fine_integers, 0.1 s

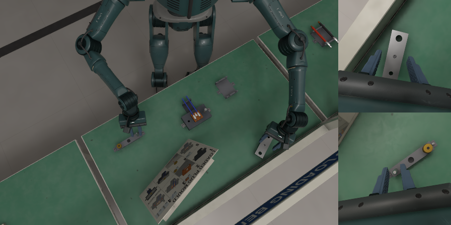R 579 -243 70, 42 4 -90, 11 -99 0, 26. L 645 361 53, 29 -19 -94, -57 -82 -1, 57. Base. Camera 806 -110 1117, -29 2 -96, 3 100 1
57948,-24273,6964,-30404,-1644,-6805,2578,64496,36059,5312,28631,-8914,5198,5684,0,0,0

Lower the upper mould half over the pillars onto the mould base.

57952,-24178,5665,-30380,-1765,-6794,2578,64483,36054,5314,28631,-8915,5201,5684,5,-9,0
